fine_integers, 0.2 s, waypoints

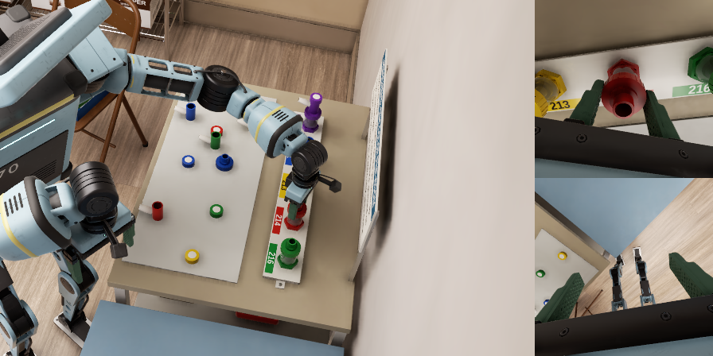R 495 -62 426, 0 0 -100, 0 -100 0, 110. L 528 540 83, 0 0 -100, 23 -97 0, 51. Base. Camera 1117 -453 1534, -38 53 -76, 73 68 11
49497,-6201,42596,-31408,-2,-3,11000,52837,54026,8270,31212,3567,29,5078,0,0,0

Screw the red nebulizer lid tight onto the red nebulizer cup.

49490,-6201,42582,-31407,-2,-1,11000,52817,54029,8293,31161,-3954,28,4433,-21,7,4
